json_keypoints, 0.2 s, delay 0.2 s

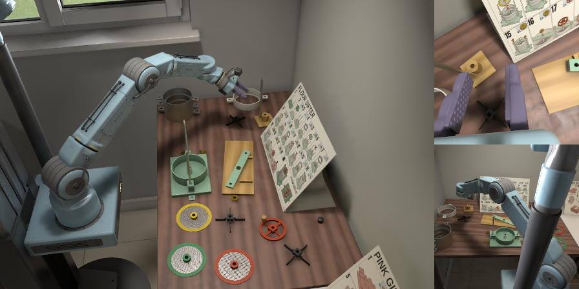R 698 378 210, 76 -29 -58, -35 -93 0, 38. Camera 468 -950 1153, 6 74 -67, 99 -12 -4
{"arm": {"points": [606.2, 412.8, 279.9, 707.8, 405.0, 210.2, 687.3, 350.8, 210.4]}}

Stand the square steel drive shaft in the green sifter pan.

{"arm": {"points": [639.6, 441.0, 289.7, 749.5, 468.9, 240.8, 748.9, 410.9, 240.9]}}
